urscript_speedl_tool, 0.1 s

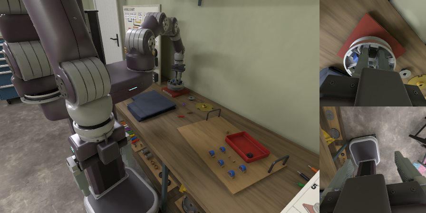R -117 319 237, 0 100 0, -72 0 -70, 94. L 142 466 1188, 0 100 -1, 90 0 -43, 22. Base. Camera 555, 0 51 86, 100 -1 0

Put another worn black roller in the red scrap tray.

speedl(in_tool([0.000, 0.000, 0.000, 0.00, 0.00, 0.00]), a=5) # right
rq_move(0) # right
speedl(in_tool([0.000, 0.000, 0.000, 0.00, 0.00, 0.00]), a=5) # left
rq_move(255) # left
set_base([0.000, 0.000, 0.00])
